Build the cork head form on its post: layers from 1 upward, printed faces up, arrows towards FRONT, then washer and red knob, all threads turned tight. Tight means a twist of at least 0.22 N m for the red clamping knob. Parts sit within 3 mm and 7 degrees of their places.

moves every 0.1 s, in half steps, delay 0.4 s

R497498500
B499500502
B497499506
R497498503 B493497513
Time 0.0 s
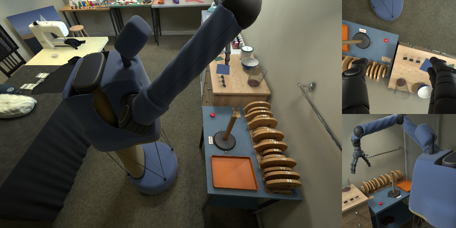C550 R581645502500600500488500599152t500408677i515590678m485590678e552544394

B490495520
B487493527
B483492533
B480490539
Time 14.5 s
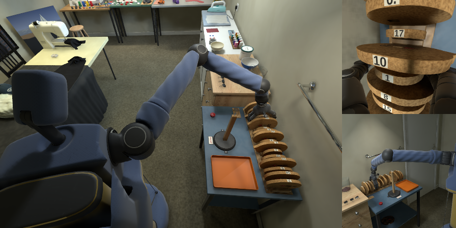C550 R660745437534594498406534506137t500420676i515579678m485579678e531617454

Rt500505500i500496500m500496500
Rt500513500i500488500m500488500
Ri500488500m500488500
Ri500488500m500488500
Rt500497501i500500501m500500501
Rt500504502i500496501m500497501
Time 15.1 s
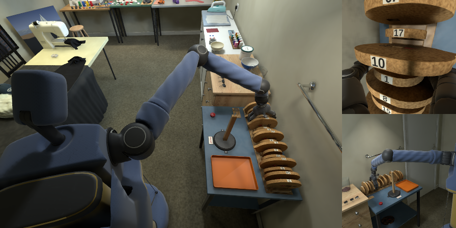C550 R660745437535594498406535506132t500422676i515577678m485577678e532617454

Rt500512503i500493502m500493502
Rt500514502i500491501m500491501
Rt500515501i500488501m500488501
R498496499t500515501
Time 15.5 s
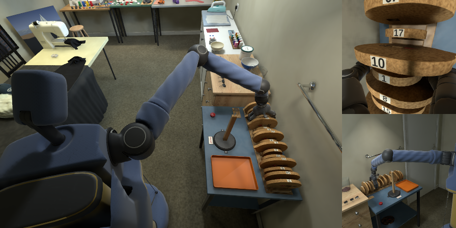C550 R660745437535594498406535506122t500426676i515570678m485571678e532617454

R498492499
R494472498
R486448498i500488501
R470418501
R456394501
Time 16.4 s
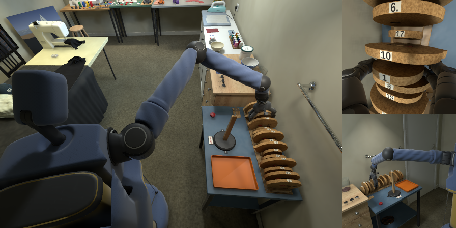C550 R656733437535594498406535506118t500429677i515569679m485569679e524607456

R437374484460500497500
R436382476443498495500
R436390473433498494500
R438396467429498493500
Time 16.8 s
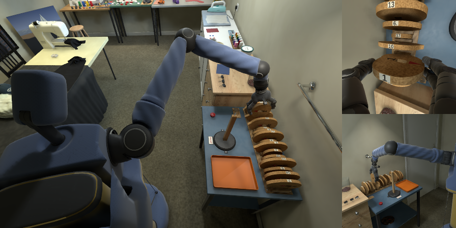C550 R644707437535593495407535505118t500429677i515569679m485569679e507593459

R437404463427496495500
R431414461428496498500
R424434460426498502500e418642532
R418458457425502503500e416632522
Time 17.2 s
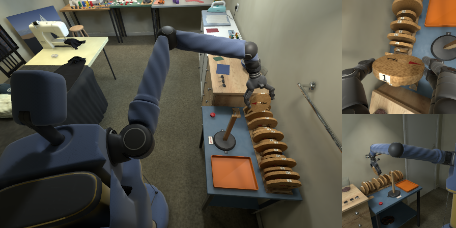C550 R632683432539583461408538488118t500429677i515569679m485569679e483604469

R412486455427506508500e419620511
R408510454431512509500e426624502
R412530455437516508500e443650495
R418540460444516507500e457666486
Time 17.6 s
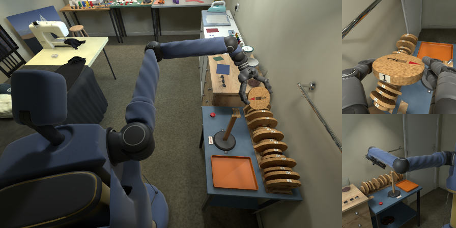C550 R617667423543554428410528468118t500429677i515569679m485569679e463630476

R436540467456514504500e470638482
R453530475470512501500e485592484
R473518482483508501500e498554490
R487506491e504526495
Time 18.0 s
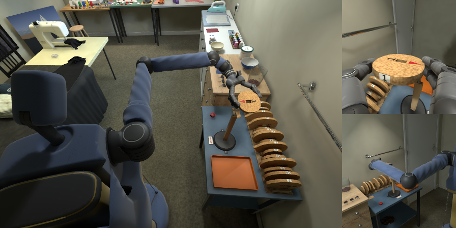C550 R599669413534518408406507466118t500429677i515569679m485569679e448658475

R493500496497502500500
R497500497
hold
hold
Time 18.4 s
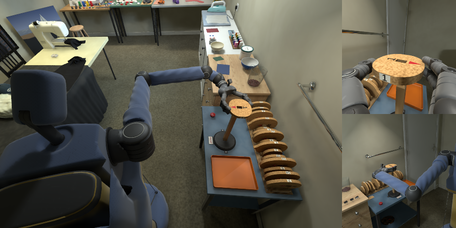C550 R591675409529501404404500471118t500429677i515569679m485569679e445672472

hold
hold
hold
hold
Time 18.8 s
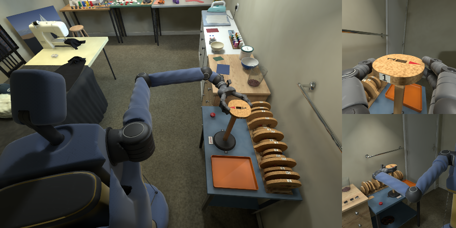C550 R591675409528500404404500472118t500429677i515569679m485569679e445672472

R493522502500498500500
R490548505500494497500
R492556503
R496546499
R500532497502500501500
R500520497
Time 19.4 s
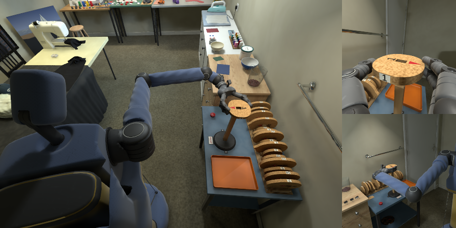C550 R590679410529500404404500471118t500429677i515569679m485569679e443674472

R498510499
R497508497
hold
hold
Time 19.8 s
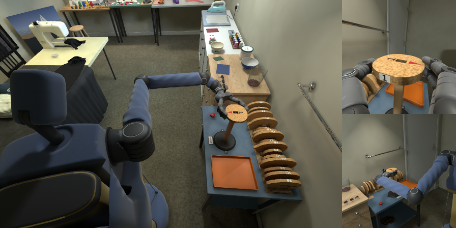C550 R589688410531500405405500469118t500429677i515569679m485569679e443675471

hold
R500500497
R500508497
R498526499
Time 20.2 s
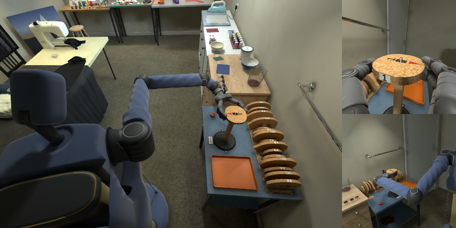C550 R589690410531500405405500469118t500429677i515569679m485569679e443675471

R498546499
R498572499
R500592497503500500500
R500600497507500501500
R498598499510500504500
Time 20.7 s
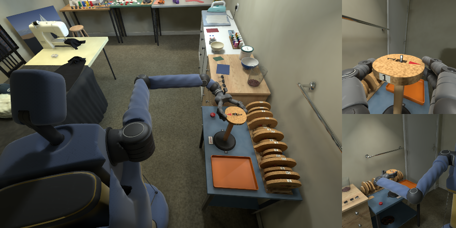C550 R589694410531500405405500469118t500429677i515569679m485569679e444676471

R498596499512500505500
R498596499514500505500
R498596499514500505500
R498596499514500505500
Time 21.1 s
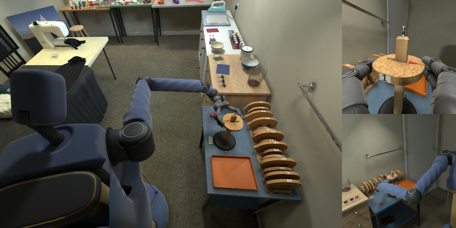C550 R590714410530502405405501470118t500429677i515569679m485569679e448676471

R498596499514498505500
R498590499514498505500
R498574499513500503500
R500552497
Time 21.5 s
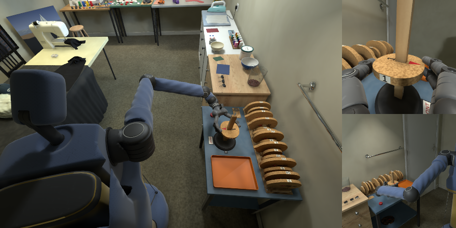C550 R589735410530511405405500470118t500429677i515570678m485569679e455675472

R500526497507498501500
R498508499504498501500
hold
hold
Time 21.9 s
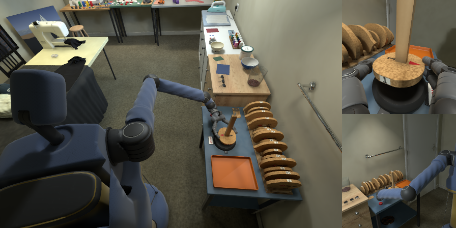C550 R589753410530519406405500470118t500429677i515570678m485569679e460676472

R498496499t500507501i500493501m500494501
R499496502t500499500i500500501m500501500
R497496503t500498500i500502500m500502500
R497494503t500497500i500503500m500503500
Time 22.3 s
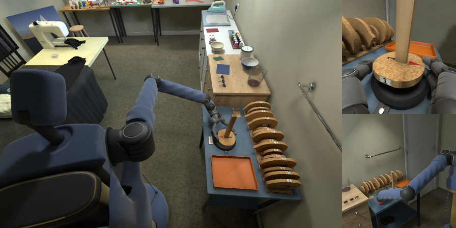C550 R589755410530520407405500469118t500429677i515570678m485569679e460676472

R497494503t500497500i500503500m500503500
R497494503t500493500i500507500m500507500
R498494506m500508500
R495490509i500504500
R493478517503500500500m500502500
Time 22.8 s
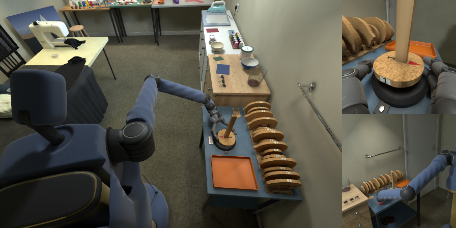C550 R589755411530521407405500469124t500426677i515573678m485572679e460675472

R490460526506500500500
R497434540513500498500
R510416549521500497500
R542402553532502496500
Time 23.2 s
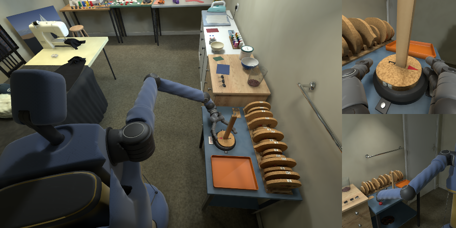C550 R588754413530521407405500469138t500419677i515579678m485580679e459673473

R572402545544502496500
R596400531552502495500t500500499m500500499
R602400517556500493500
R601406488561502495500
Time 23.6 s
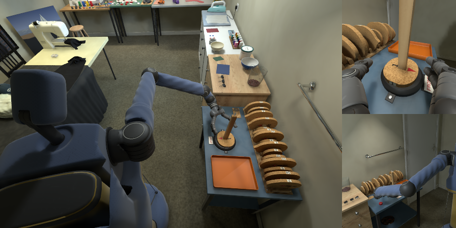C550 R590741422531531410405505469138t500419677i515579678m485579679e459655476

R599416459563502494500e596390472
R596428427565502493500e603408465
R586444408562502493500
R578460387559502493500
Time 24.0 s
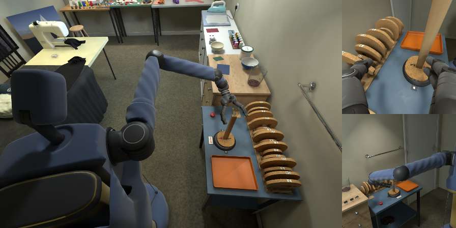C550 R609721429531561427405519475137t500419676i515579678m485579678e476622474

R570480372555504495500
R558502364548504497500
R546520362540502497500
R533534369530502497500
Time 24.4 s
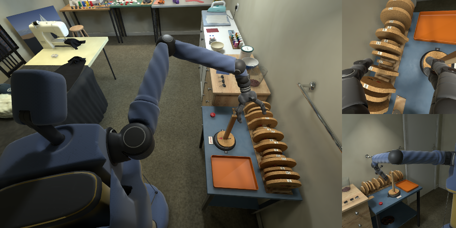C550 R629709415532586460405530489138t500419676i515579678m485579678e499600464

R522540381522502496500
R512536407515502498500
R507526434510500498500
R502512464
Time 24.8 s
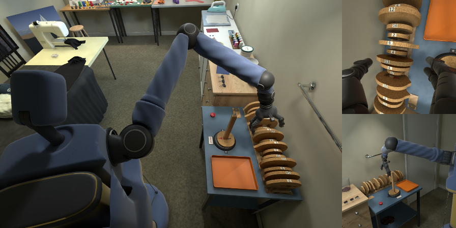C550 R642711389533594488406533502138t500419676i515579678m485579678e527589447

hold
R498496499500500500500
hold
R501500496t500503500i500498499m500497500
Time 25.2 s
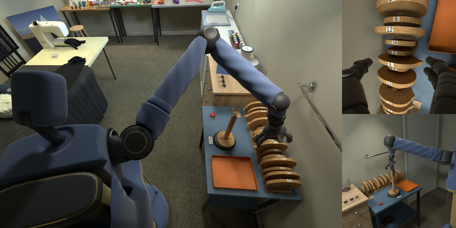C550 R645718372534594498406534506138t500419676i515579678m485579678e541590438

R507518495t500505500i500496499m500494500
R514542496t500505500i500496499
R524566497i500494500m500494500e543534479
R530582497t500502500e551544475
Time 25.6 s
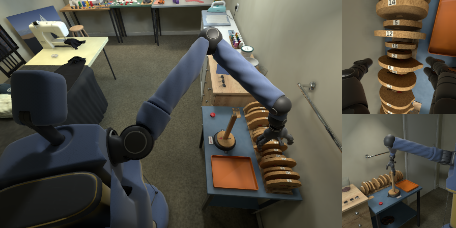C550 R645718371534594498406534506137t500419676i515579678m485579678e542590438

R531586495t500502500e552554477
R529582494t500503500
R521564497t500501501i500497501m500497501
R514542496t500500501i500499500m500499500
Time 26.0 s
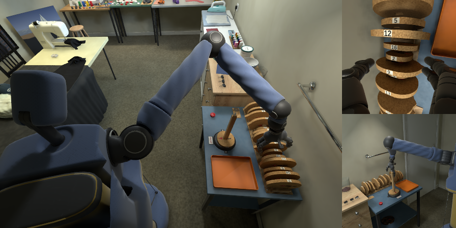C550 R649729371534594498406534506126t500425676i515573678m485573678e549596434

R507520498501500498500t500501500
Rm500501500
hold
R497496497
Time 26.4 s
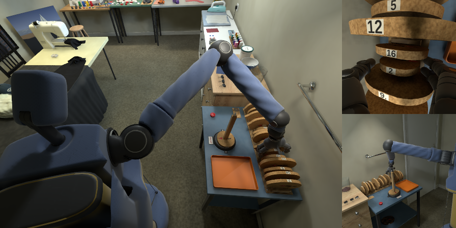C550 R655745371534594498406534506121t500427677i515570678m485570678e556604431

hold
hold
Rt500506500i500493500m500493500
Rt500512500i500487500m500488500
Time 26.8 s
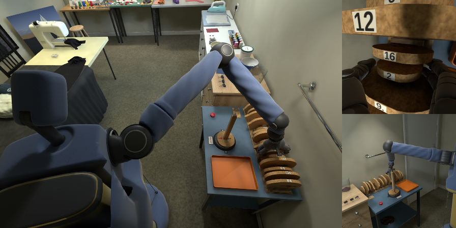C550 R656747371534594498406534506120t500428677i515570678m485571678e557605431

Ri500487500m500488500
Rt500501500i500499500m500499500
Rt500503501i500497501m500496501
Rt500509501i500493501m500492501
Rt500514501i500490501m500489501
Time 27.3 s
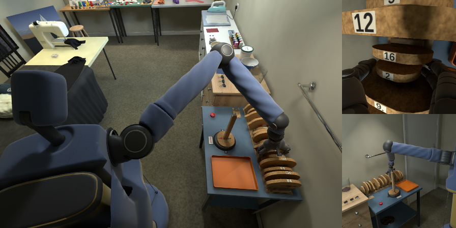C550 R656747371534594498406534506109t500433676i515564678m485565678e557605431

R498496499
R497486497t500516500i500488500m500487500
R493468499
R484442500
R467412501m500486500
R453390502
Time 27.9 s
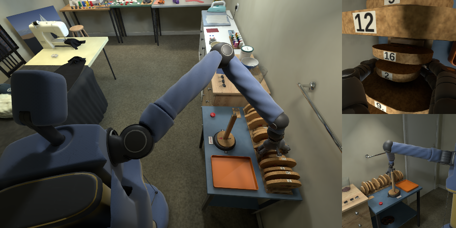C550 R655746371534594498406534506107t500434677i515562678m485564678e556604431

R446376504
R444372504496500502500
R441370507490500502500
R441376515478500504500e395468556
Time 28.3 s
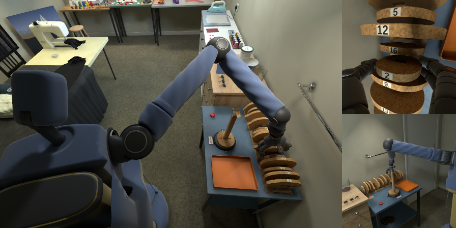C550 R650730371534594498406535506106t500434677i515561678m485564678e548596435

R442388526461502505500
R443400532445502508500
R444408536435502507500
R444412539432502507500i500494500m500484500
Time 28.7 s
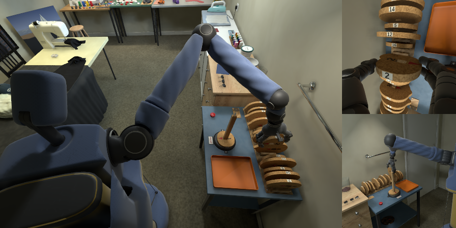C550 R638704373534594491406534503105t500434677i515560678m485564678e529585444

R442418542431502509500
R439426542430502507500e386632563
R437444548431502506500e393634550
R434460554435502504500e399644539
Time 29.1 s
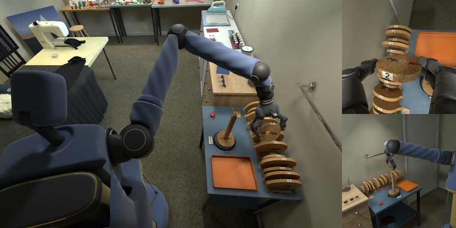C550 R626685379530583454405529491104t500435677i515557678m485565678e499599464

R426480563435500504500e394638524
R420494570432500504500e387630513
R417508576435500504500e394642503
R421520575441500504500e410660493
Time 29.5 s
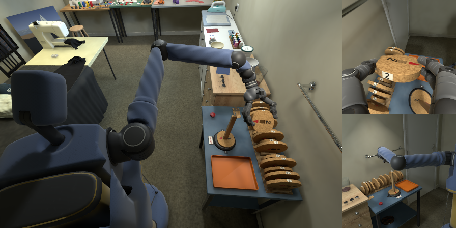C550 R612672389527554420404518480103t500435677i515557678m485565678e474625474

R437524559452500503500
R455522543466500502500
R474512520480500501500
R489504506
